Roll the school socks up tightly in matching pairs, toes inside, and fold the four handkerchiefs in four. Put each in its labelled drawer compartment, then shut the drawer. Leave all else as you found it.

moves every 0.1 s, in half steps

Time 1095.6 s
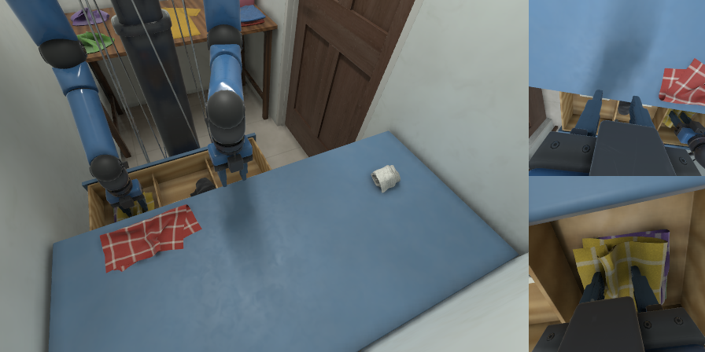C553 R396698361500600500409500460044e371588417 L483641352499600500408500460044e475586432

R507502503
R505502502
R505502502
R505502502
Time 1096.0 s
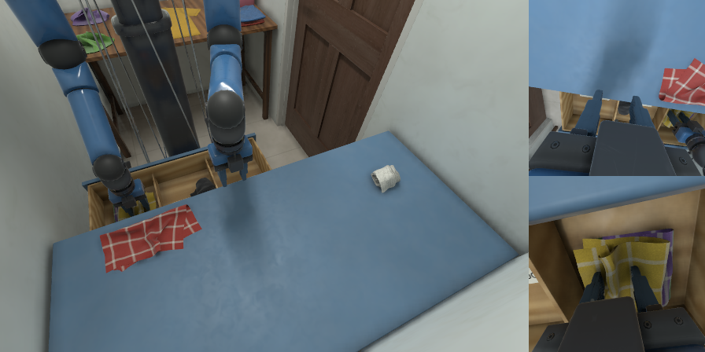C553 R397699362500600500409500460044e371588417 L483641352499600500408500460044e475586432

R502502501
hold
hold
hold
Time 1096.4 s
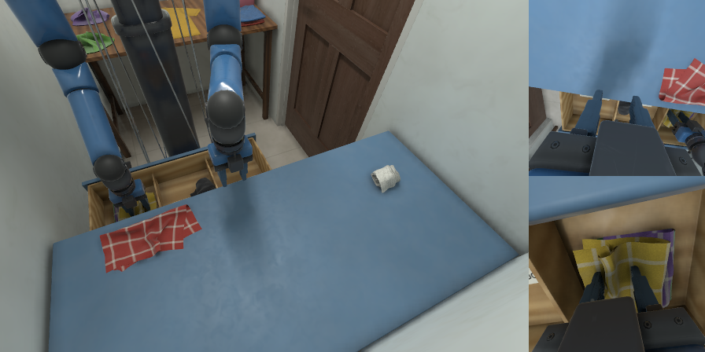C553 R397699362500600500409500460044e371588417 L483641352499600500408500460044e475586432

R500500500500500496500
R500500500501500492500
R500500500504500491500
R500500500504500491500
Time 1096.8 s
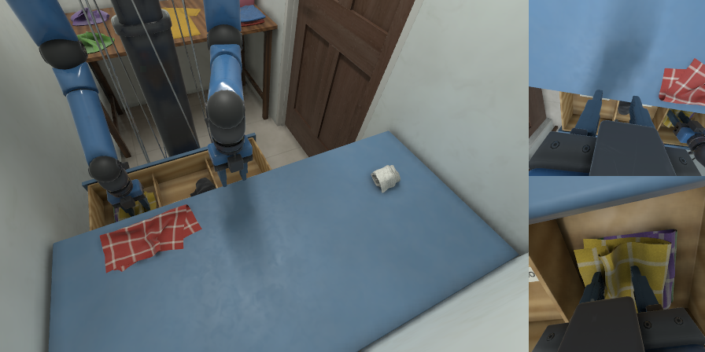C553 R397699362505600502409505460044e371588417 L483641353499600500408500460044e475586432

hold
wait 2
R500500500
R500502500
R500504500
